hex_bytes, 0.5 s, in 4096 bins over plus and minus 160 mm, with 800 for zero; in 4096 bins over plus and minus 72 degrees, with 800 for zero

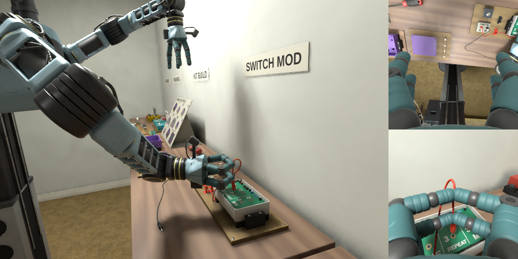R 95 232 544, 99 5 -14, -14 0 -99, 0, tips 19 -4 109, 19 6 111, -19 5 110, -19 -5 111. L -54 -76 891, 0 100 0, 38 0 -93, 112, tips 19 66 131, 19 -66 131, -19 -66 131, -19 66 131. Base. Camera 361, -2 21 98, 100 7 0

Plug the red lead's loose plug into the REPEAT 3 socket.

7E67FE7FF800800800FFF800800800800800800800800800800800800800800800800800800000800800800800800800800800800800800800800800800
